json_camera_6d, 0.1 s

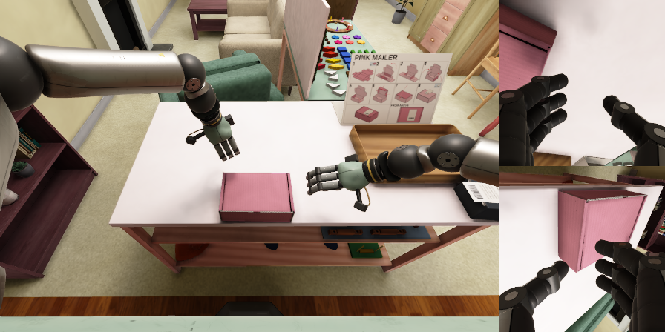R 200 60 645, -68 30 67, -74 -27 -62, 30, tips 0 -24 145, 23 23 146, 0 23 146, -23 23 146. L -75 -62 732, 20 46 86, -38 -78 50, 41, tips 0 33 145, 23 -24 146, 0 -25 146, -23 -24 147. Base. Head 0 52. Camera 1484, 0 -62 -79
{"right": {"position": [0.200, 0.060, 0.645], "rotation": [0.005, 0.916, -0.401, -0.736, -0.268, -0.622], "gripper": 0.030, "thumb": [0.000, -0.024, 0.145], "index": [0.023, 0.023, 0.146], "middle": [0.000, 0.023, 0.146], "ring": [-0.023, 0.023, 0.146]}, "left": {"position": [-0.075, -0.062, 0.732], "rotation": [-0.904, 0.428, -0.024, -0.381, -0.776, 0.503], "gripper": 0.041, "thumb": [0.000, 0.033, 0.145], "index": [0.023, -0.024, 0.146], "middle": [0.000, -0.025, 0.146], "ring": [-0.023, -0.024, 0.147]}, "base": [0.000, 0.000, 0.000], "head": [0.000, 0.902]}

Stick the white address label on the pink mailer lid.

{"right": {"position": [0.259, 0.055, 0.650], "rotation": [-0.299, 0.851, -0.431, -0.689, -0.505, -0.519], "gripper": 0.030, "thumb": [0.000, -0.025, 0.146], "index": [0.023, 0.023, 0.146], "middle": [0.000, 0.023, 0.146], "ring": [-0.023, 0.023, 0.146]}, "left": {"position": [-0.069, -0.047, 0.723], "rotation": [-0.823, 0.543, -0.170, -0.554, -0.699, 0.451], "gripper": 0.030, "thumb": [0.000, 0.027, 0.143], "index": [0.023, -0.020, 0.145], "middle": [0.000, -0.020, 0.145], "ring": [-0.023, -0.020, 0.146]}, "base": [0.000, 0.000, 0.000], "head": [-0.002, 0.902]}
